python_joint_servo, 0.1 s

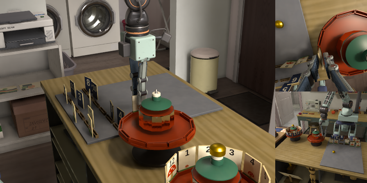R joints 30 38 9 95 -8 47 -21, 514 -206 143, 0 0 -100, 6 -100 0, 16. Torso joints 400. Base. Camera 119 -1088 582, 37 84 -40, 91 -42 -3
arm.servo_j([0.515, 0.666, 0.158, 1.666, -0.139, 0.819, -0.359])
arm.gripper.move(0.016)
torso.move(0.400)
base.move(0.000, 0.000, 0.000)

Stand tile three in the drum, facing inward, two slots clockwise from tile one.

arm.servo_j([0.527, 0.634, 0.161, 1.693, -0.134, 0.824, -0.369])
